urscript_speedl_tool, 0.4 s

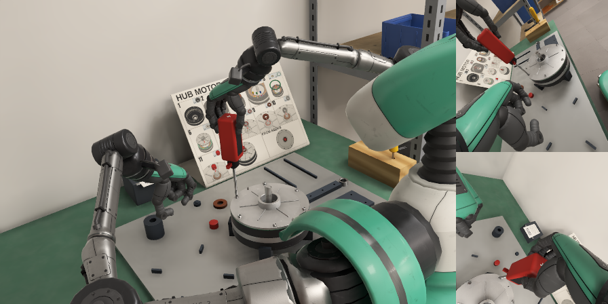R -42 441 957, 2 100 5, -87 -1 49, 36, tips 13 21 124, 21 71 125, 4 72 125, -13 72 122, -28 83 110. L -159 551 801, 0 100 0, -62 0 -79, 16, tips 17 -25 106, 17 -69 108, 6 -44 74, -10 -40 66, -21 -39 60. Base. Camera 742, -4 46 88, 100 9 0

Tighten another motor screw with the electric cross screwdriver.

speedl(in_tool([0.003, 0.001, -0.019, -0.03, 0.01, -0.01]), a=5) # right
rq_move(201) # right
set_thumb([0.007, -0.001, -0.001]) # right
set_index([0.002, 0.003, 0.002]) # right
set_middle([0.000, 0.000, 0.000]) # right
set_ring([0.001, 0.006, -0.001]) # right
set_little([0.000, 0.000, 0.000]) # right
speedl(in_tool([0.000, 0.000, 0.000, 0.00, 0.00, 0.00]), a=5) # left
rq_move(213) # left
set_thumb([0.000, 0.000, 0.000]) # left
set_index([0.000, 0.000, 0.000]) # left
set_middle([0.000, 0.000, 0.000]) # left
set_ring([0.000, 0.000, 0.000]) # left
set_little([0.000, 0.000, 0.000]) # left
set_base([0.000, 0.000, 0.000])
